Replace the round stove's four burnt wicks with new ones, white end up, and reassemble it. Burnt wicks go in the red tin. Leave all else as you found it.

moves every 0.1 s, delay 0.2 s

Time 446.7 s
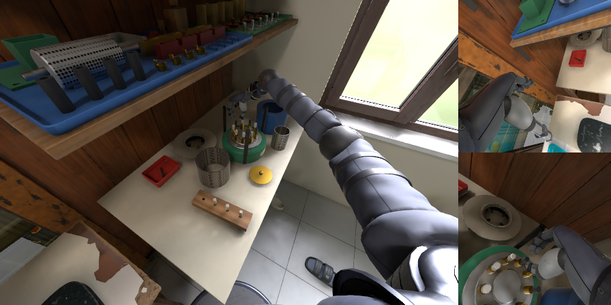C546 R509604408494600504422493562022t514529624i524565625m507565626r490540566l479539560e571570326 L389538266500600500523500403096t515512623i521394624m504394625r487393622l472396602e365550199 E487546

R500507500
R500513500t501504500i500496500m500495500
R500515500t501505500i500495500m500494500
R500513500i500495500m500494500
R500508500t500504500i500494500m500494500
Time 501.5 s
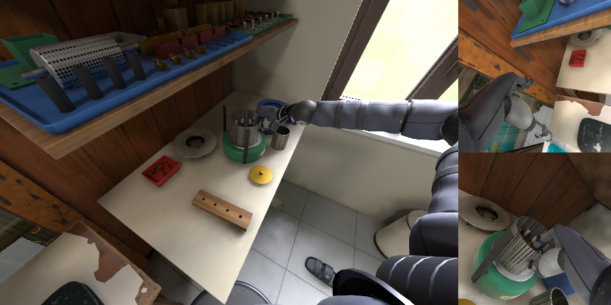C546 R530604387479594527444466575011t514533624i524558626m506559625r490542557l478542551e611542306 L389538266500600500523500403096t515512623i521394624m504394625r487393622l472396602e365550199 E487546

R500499499r500500503l500500503
R500492499r500500502l500500502
R500483500r500500502
R500479500r500500502
R500479500t500496500i500504499m500504500r500500502l500500501
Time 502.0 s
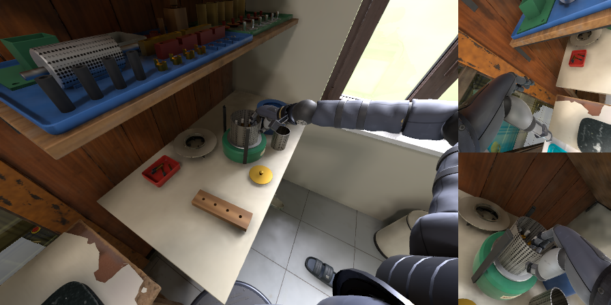C546 R530602387479594527444466575022t515528624i524565626m506565625r490541563l478540557e611541306 L389538266500600500523500403096t515512623i521394624m504394625r487393622l472396602e365550199 E487546

R501486500499500499500t500487500i500512499m500513500r500499501
R503493500t500480500i500520500m500520500
R506497501498500499500t500475500i500525500m500525500l501499501e502500498
R510497502498499499500t500479500i500520500m500521500e504503497
R516499502498499498500i500512500e505500495
